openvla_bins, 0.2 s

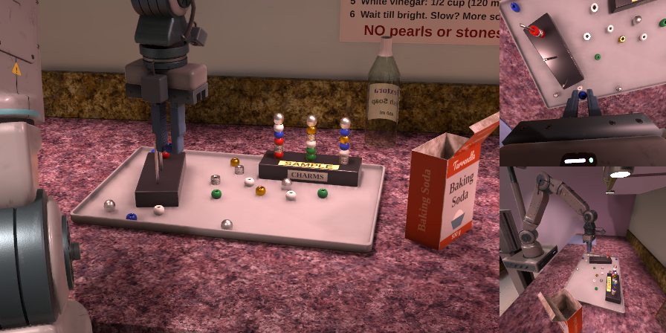R -119 -34 1074, 1 92 38, 92 14 -36, 15. Base. Camera 494, -1 -92 -39

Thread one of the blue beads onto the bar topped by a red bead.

121 99 154 128 129 128 24 128 128 128
